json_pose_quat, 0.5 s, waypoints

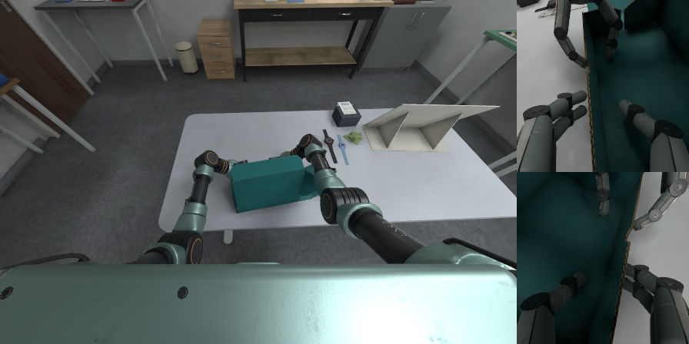R 571 -67 29, -8 63 -77, 82 48 30, 44, tips 0 -31 145, 12 31 146, -12 31 147. L 548 40 44, 19 -66 -73, -97 -2 -24, 44, tips 0 31 146, 12 -30 147, -12 -30 147. Base. Head 0 57. Camera 118 -1 741, 54 0 -84, 0 -100 0
{"right": {"position": [0.571, -0.067, 0.029], "rotation": [0.191, -0.427, -0.839, -0.278], "gripper": 0.044, "thumb": [0.000, -0.031, 0.145], "index": [0.012, 0.031, 0.146], "middle": [-0.012, 0.031, 0.147]}, "left": {"position": [0.548, 0.040, 0.044], "rotation": [0.166, 0.633, -0.681, 0.329], "gripper": 0.044, "thumb": [0.000, 0.031, 0.146], "index": [0.012, -0.030, 0.147], "middle": [-0.012, -0.030, 0.147]}, "base": [0.000, 0.000, 0.000], "head": [-0.001, 1.001]}

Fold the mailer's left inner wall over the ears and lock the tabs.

{"right": {"position": [0.569, -0.063, 0.017], "rotation": [0.180, -0.444, -0.831, -0.284], "gripper": 0.051, "thumb": [0.000, -0.038, 0.147], "middle": [-0.012, 0.031, 0.146]}, "left": {"position": [0.547, 0.040, 0.016], "rotation": [0.172, 0.619, -0.695, 0.325]}}
